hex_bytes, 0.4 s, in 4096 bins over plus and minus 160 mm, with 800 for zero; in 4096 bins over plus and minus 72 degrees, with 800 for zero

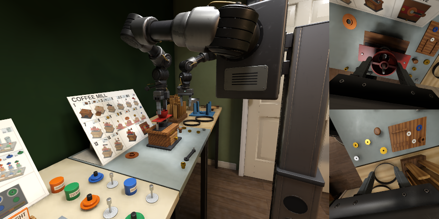R 154 195 1137, 0 100 0, -89 0 46, 54. L -22 179 858, 0 100 0, 43 0 90, 67. Base. Camera 1227, -1 19 98, 100 4 0

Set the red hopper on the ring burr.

8008008008008008008277FE80084680080080077A800800800
